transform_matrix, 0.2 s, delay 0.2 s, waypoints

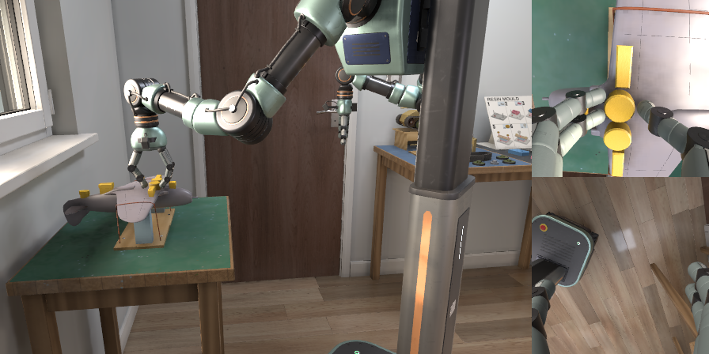R 350 -330 168, 0 0 -100, 48 -88 0, 126, tips 0 -75 145, 12 74 147, -12 75 147. L 502 427 140, -3 -1 -100, 70 71 -3, 31, tips 0 26 145, 12 -22 147, -12 -23 147. Base. Camera -375 1025 428, 61 -75 -26, -78 -63 -1
right matrix: 0.879 0.477 0.002 0.350 0.477 -0.879 -0.001 -0.330 0.001 0.002 -1.000 0.168; gripper: 0.126; thumb: 0.000 -0.075 0.145; index: 0.012 0.074 0.147; middle: -0.012 0.075 0.147
left matrix: -0.715 0.699 -0.032 0.502 0.699 0.715 -0.012 0.427 0.015 -0.031 -0.999 0.140; gripper: 0.031; thumb: 0.000 0.026 0.145; index: 0.012 -0.022 0.147; middle: -0.012 -0.023 0.147
base: 0.000 0.000 0.000

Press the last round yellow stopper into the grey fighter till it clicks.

right matrix: 0.879 0.477 0.003 0.350 0.477 -0.879 -0.006 -0.331 0.000 0.007 -1.000 0.168; thumb: 0.000 -0.074 0.145; middle: -0.012 0.074 0.147
left matrix: -0.715 0.698 -0.033 0.500 0.699 0.715 -0.011 0.426 0.015 -0.031 -0.999 0.150; gripper: 0.034; index: 0.012 -0.025 0.147; middle: -0.012 -0.025 0.147
base: 0.000 0.000 -0.001
